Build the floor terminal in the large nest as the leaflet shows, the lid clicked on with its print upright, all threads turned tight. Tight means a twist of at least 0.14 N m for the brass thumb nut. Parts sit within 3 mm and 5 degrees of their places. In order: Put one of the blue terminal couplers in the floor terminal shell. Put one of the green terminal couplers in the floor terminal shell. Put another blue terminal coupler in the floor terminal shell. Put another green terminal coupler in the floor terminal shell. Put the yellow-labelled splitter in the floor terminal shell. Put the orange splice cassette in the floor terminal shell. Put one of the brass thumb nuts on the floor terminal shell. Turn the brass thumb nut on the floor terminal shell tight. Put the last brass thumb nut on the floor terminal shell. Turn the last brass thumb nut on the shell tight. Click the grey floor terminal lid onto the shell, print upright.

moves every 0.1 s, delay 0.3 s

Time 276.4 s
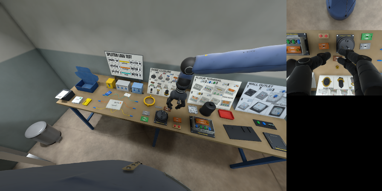C548 R561657358500600500405500532020t500478677i515521678m485521679e653530311

B483563507
B484559507
B486554506
B487550505
B488544505
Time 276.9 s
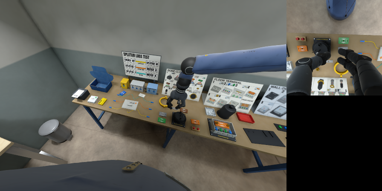C548 R562657358500600500405500532020t500478677i515521678m485521679e653530311

B490538505
B492531504
B494524503
B496517502
B497510501
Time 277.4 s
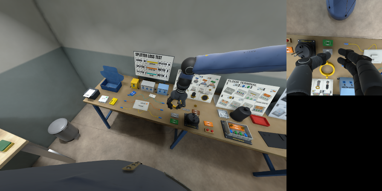C548 R562657358500600500405500532020t500478677i515521678m485521679e652530312

hold
hold
hold
hold
hold
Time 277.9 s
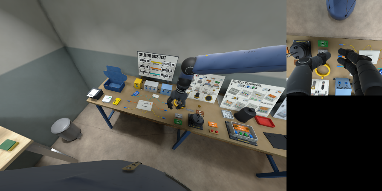C548 R562657358500600500405500532020t500478677i515521678m485521679e650530312

R490503505500494500500t500496500i500504500m500504500
R483508511500487500500
R479511514500484500500
R478512516500483500500
R478512515500482500500
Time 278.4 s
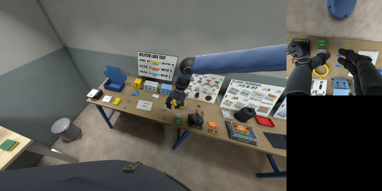C548 R559658360500600500403500526024t500476677i515522678m485522679e648531314

R477512515501482500500e476503518
R477511515501482500500e477504517
R477511516501482500500e478506516
R478512516500482500500
R477512516500482500500
